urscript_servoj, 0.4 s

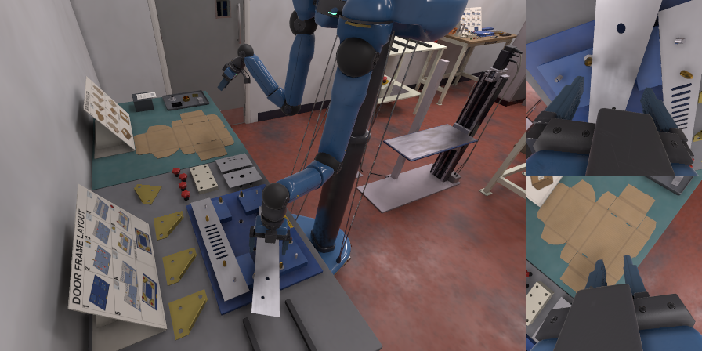R joints 37 -3 141 1 -102 -2, 393 -446 285, 48 -34 -81, -57 -82 0, 30. L joints 36 0 108 0 -102 37, 382 433 94, 8 5 -100, 95 -30 6, 94. Torso joints 804. Base. Camera 553 952 861, -21 -74 -64, -97 25 3
servoj([0.6455, -0.0506, 2.4628, 0.0180, -1.7844, -0.0278]) # right
rq_move(173) # right
servoj([0.6244, 0.0005, 1.8793, -0.0001, -1.7858, 0.6477]) # left
rq_move(0) # left
set_torso([0.804])
set_base([0.000, 0.000, 0.0000])

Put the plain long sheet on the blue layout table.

servoj([0.6243, -0.0142, 1.8649, 0.0030, -1.7494, 0.6481]) # left
set_base([0.000, 0.000, -0.0002])
